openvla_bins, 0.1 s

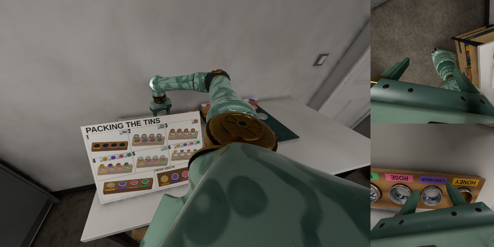R -135 -27 731, -1 77 64, -80 37 -47, 67. L -392 331 -81, 0 78 63, 34 -59 73, 110. Base. Head -70 39. Camera 535, 0 -78 -63

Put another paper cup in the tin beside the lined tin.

152 130 127 128 141 138 156 128 128 128 128 128 128 255 128 128 128 128 128
